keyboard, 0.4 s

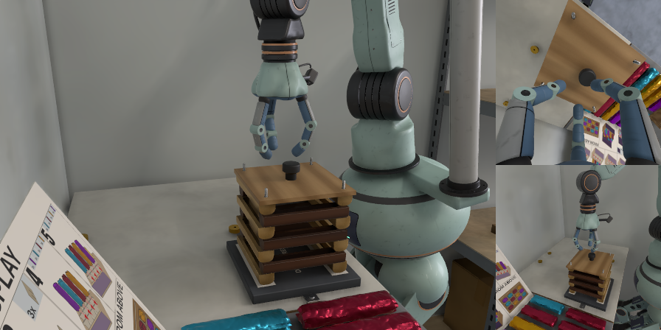R 54 205 740, 1 100 0, 28 0 -96, 45, tips 0 -30 147, 27 15 147, -26 15 147. Base. Camera 444, 0 31 95, 100 0 0

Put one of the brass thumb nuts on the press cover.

> a87 f34 s2 q1 x1
